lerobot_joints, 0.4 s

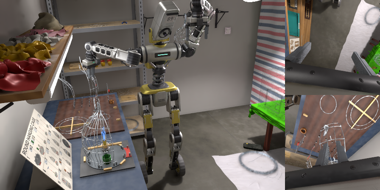R joints 99 4 69 119 -111 -92 11, 159 -521 307, -14 -12 -98, 66 -75 0, 21. L joints 158 20 -127 74 -30 105 -139, 379 136 531, 0 0 -100, 0 100 0, 110. Torso joints 483. Base. Camera 1750 -521 791, -90 20 -38, 23 97 -6
{"right_j1.pos": 98.9, "right_j2.pos": 3.8, "right_j3.pos": 68.7, "right_j4.pos": 119.2, "right_j5.pos": -110.6, "right_j6.pos": -92.5, "right_j7.pos": 11.3, "right_grip.pos": 19, "left_j1.pos": 158.4, "left_j2.pos": 19.8, "left_j3.pos": -126.9, "left_j4.pos": 74.5, "left_j5.pos": -30.1, "left_j6.pos": 105.3, "left_j7.pos": -138.9, "left_grip.pos": 100, "t1.pos": 482.8, "forward.pos": 0.0, "left.pos": 0.0, "turn_left.pos": 0.0}

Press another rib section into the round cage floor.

{"right_j1.pos": 98.6, "right_j2.pos": 3.3, "right_j3.pos": 68.8, "right_j4.pos": 119.0, "right_j5.pos": -110.6, "right_j6.pos": -92.6, "right_j7.pos": 11.9, "right_grip.pos": 0, "left_j1.pos": 157.8, "left_j2.pos": 19.7, "left_j3.pos": -127.0, "left_j4.pos": 73.9, "left_j5.pos": -30.3, "left_j6.pos": 105.3, "left_j7.pos": -139.3, "left_grip.pos": 100, "t1.pos": 482.8, "forward.pos": 18.9, "left.pos": 0.5, "turn_left.pos": 2.4}
